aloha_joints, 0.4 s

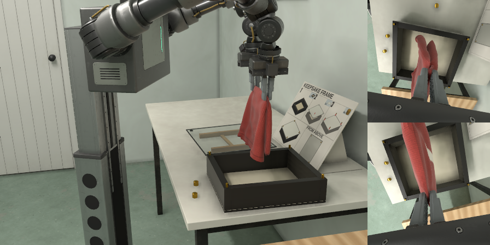R joints 116 10 -118 95 -59 27 -116, 531 -75 341, -4 9 -100, 93 37 0, 6. L joints 112 11 -106 107 -68 15 118, 480 52 342, 3 -8 -100, 93 36 0, 6. Torso joints 858. Base. Camera 624 -1316 639, -27 92 -29, 96 27 -4
[1.963, 0.192, -1.848, 1.868, -1.187, 0.270, 2.065, 0.06, 2.032, 0.170, -2.067, 1.652, -1.033, 0.463, -2.018, 0.06, 0.858, 0.000, 0.000, 0.000]

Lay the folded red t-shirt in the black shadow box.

[1.935, 0.164, -1.889, 1.693, -1.188, 0.293, 1.946, 0.04, 1.999, 0.098, -2.139, 1.434, -1.028, 0.543, -2.175, 0.06, 0.858, 0.000, 0.000, 0.000]
